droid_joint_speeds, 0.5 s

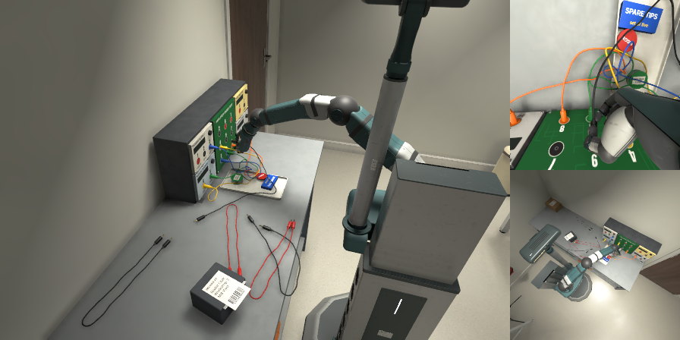R joints -71 52 64 29 -152, 345 726 119, 56 75 -35, -43 -10 -90, 2, tips 17 34 107, 18 57 108, 7 45 63. Torso joints 620. Base. Camera -834 278 857, 78 23 -58, 29 -96 0

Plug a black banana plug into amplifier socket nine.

[-0.01, 0.05, -0.10, 0.04, 0.07, 1.00, 0.000, 0.000, 0.000, 0.000, 0.000, 0.000, 0.000, 0.000, 0.000, 0.000, 0.000, 0.000, 0.000]
